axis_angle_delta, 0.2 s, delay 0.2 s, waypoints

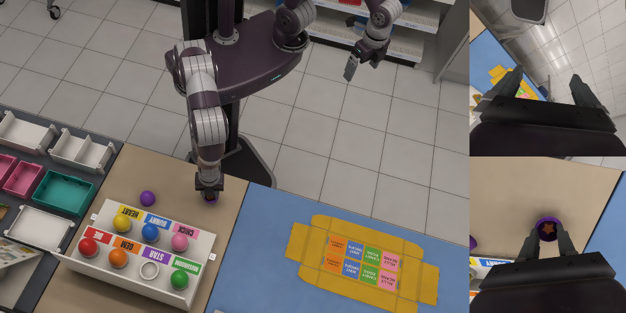R 298 -274 48, -1 0 -100, 53 85 0, 36. L 325 257 424, 0 0 -100, 0 100 0, 94. Base. Camera 850 -556 1405, -41 28 -87, 52 85 3

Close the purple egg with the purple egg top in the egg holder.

right position: -0.3 -0.5 1.4; rotation: 0.85 -0.43 0.31 0.8; gripper: 7.0
left position: 0.0 0.0 0.0; rotation: -0.23 -0.97 0.02 0.1
base: 0.0 0.0 0.0
